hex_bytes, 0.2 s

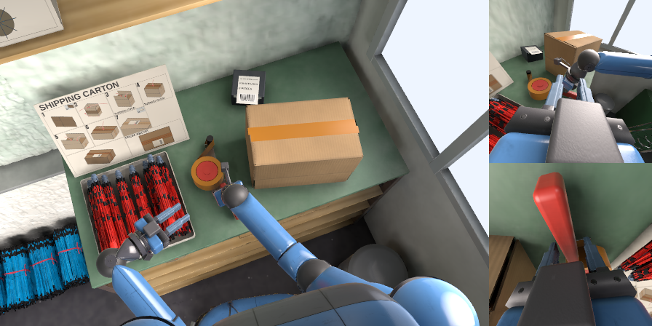R -66 1390 450, -19 91 38, -90 0 -45, 50. L -178 1168 312, 75 18 64, 65 0 -76, 30. Base. Camera 1416, 0 93 37, 100 0 0

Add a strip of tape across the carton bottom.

7F180A82B800800800E44800800800800800800AEA800800800
